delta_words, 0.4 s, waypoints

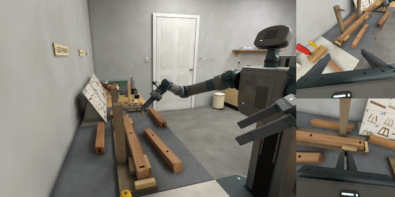R -48 382 1119, -71 68 -19, -25 0 97, 9. L 292 233 457, -68 64 36, 51 6 86, 128. Base. Camera 514, 0 26 97, 100 1 0

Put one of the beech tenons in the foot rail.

R right 1 up 7 near 179 tipaway 0 close 8 L right 0 tipaway 0 B500500500
